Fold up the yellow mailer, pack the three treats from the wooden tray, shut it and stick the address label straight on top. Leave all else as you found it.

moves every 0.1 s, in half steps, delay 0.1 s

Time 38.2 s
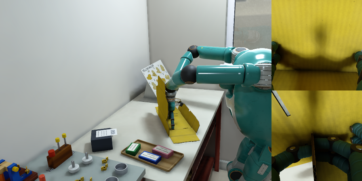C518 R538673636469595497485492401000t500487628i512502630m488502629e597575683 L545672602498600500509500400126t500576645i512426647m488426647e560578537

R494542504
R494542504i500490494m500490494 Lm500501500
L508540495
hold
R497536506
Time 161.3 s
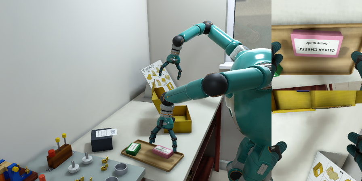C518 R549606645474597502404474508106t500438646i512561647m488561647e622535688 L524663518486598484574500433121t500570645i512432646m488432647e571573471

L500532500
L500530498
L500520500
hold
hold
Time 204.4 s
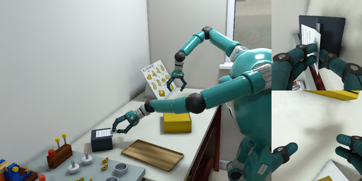C518 R561636657486599497402486484063t500459640i512540641m488539641e625545696 L462655552414550487549587507000t500509646i512493647m488493647e561604507

L514462503t500491495i500509496m500509496
L516460503t500491495i500508496m500508496
L516456501t500490495i500508496m500508496
L514450503e495468482
L514446503i500508497
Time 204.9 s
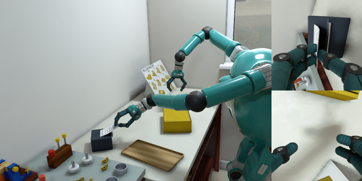C518 R561636657486599497402486484063t500459640i512540641m488539641e625545696 L466645552414550487549587507000t500508645i512495646m488495646e561600502

L516446503
L514448503
L512454501
L506472501
hold
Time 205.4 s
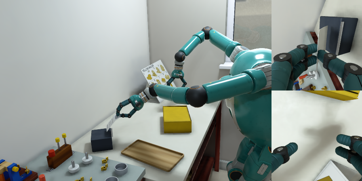C518 R561636657486599497402486484063t500459640i512540641m488539641e625545696 L470631553414550487549587507000t500508645i512495646m488495646e560593498

hold
hold
L525500516500502500500
L551500536500504500500e500498500
L573500552500506500500e499498506
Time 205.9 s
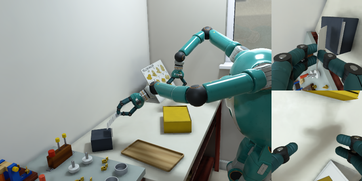C518 R561636657486599497402486484063t500459640i512540641m488539641e625545696 L472629554414550487549587507000t500508645i512495646m488495646e560592498

L583500561498506498500e497502512
Re500494496 L590504563498506498500e498506520
L590502563498506498500e496508524
L590498563500508498500e497506530
L592504563500508496500e495510537
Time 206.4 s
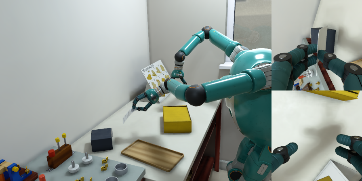C518 R561636657486599498402486484063t500459640i512540641m488539641e625545696 L494629570414550492550587503000t500508645i512495646m488495646e559593502

L590498563500506498500e498506544
L590500563500506498500e498510550
L589498561500508496500e498510554
L593502558500508494500e501512558
L593500558500506496500e503510562
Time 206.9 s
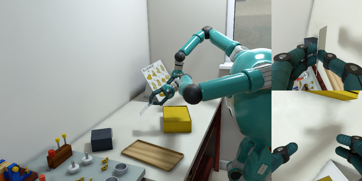C518 R561636657486599498402486484063t500459640i512540641m488539641e625545696 L518629586415552498552585499000t500508645i512495646m488495646e559595513

L595500556500506494500
L596502550499508492500
L596500544501508492500e511504559
L587500531503508492500e504474548
L574504516501508492500e499456534
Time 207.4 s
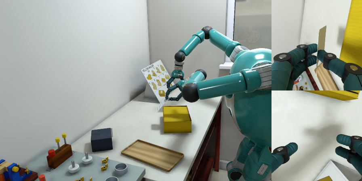C518 R561636657486599498402486484063t500459640i512540641m488539641e625545696 L544629600418557504557582496000t500508645i512495646m488495646e561598530

L548518504501504490500e498464520
L526532500499500490500e499480512
L516540499499500490500e501488508
L516538499499500490500e501486508
L520532498499500490500e501484508
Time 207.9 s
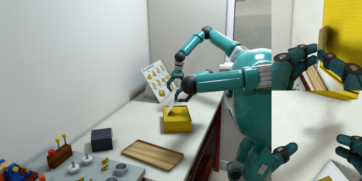C518 R561636657486599498402486484063t500459640i512540641m488539641e625545696 L556635602423563507563577494000t500508645i512495646m488495646e561591536

L522530498499500486500m500507497e501482508
L520528498499500484500e500480504
L518528499499498482500e498484502
L514530499498500480500e498496496
L512532499498500478500
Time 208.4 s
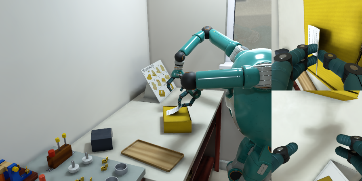C518 R561636657486599498402486484063t500459640i512540641m488539641e625545696 L562643602431573506572569493000t500508645i512495646m488495646e561586537

L508532497498500478500
L504532500498500478500
L502520500499500486500
hold
hold
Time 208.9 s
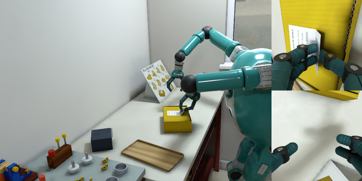C518 R561636657486599498402486484063t500459640i512540641m488539641e625545696 L564651601445584505583555492000t500508645i512495646m488495646e560590534

hold
L500500500
hold
hold
hold
